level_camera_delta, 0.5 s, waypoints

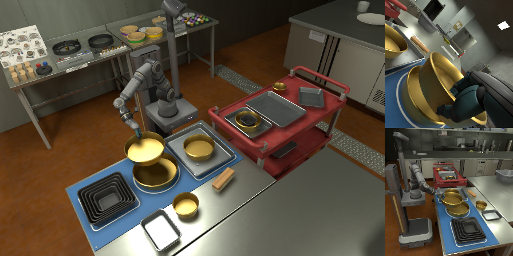R -344 1034 1118, 19 95 -25, 55 -31 -77, 0, tips 13 27 105, 16 39 100, 3 39 98. Base. Camera 1990, -3 66 75, 100 5 0

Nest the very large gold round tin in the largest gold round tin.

R549540443501501500500t499524490i501486491m503489490 B500500500
